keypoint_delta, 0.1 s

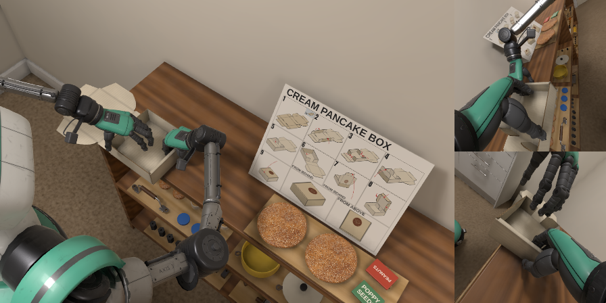R -155 1168 784, -9 99 6, -82 -11 57, 14, tips 17 33 124, 21 62 126, 4 62 124, -12 61 121, -27 66 109. L -278 1082 762, 10 100 1, -100 10 1, 96, tips 15 12 123, 19 -93 127, 4 -107 125, -13 -107 121, -28 -104 102. Base. Camera 1948, 0 82 57, 100 0 0

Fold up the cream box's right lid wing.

R500497501509502495492500506t498494501i500505500m500505501r500507500l500503500 L486492521492497482490505519t500501500i500501500m499501500r501499500l500500500 B500500500
